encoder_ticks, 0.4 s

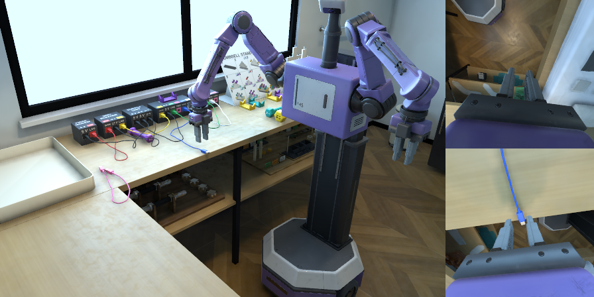R joints 150 18 -10 116 -4 -39 -88, 436 -343 69, -1 5 -100, -100 -5 1, 30. L joints 160 -14 -57 114 49 -81 -42, 331 486 276, 0 0 -100, 0 100 0, 24. Torso joints 682. Base. Camera 1365 920 801, -57 -69 -45, -77 64 0
3760,2251,1939,3363,2000,1601,1050,30,3873,1892,1399,3344,2603,1123,1576,24,682,0,0,2048

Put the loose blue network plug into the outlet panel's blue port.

3753,2264,1953,3370,1963,1616,1005,30,3873,1893,1399,3344,2603,1123,1574,24,682,0,0,2048
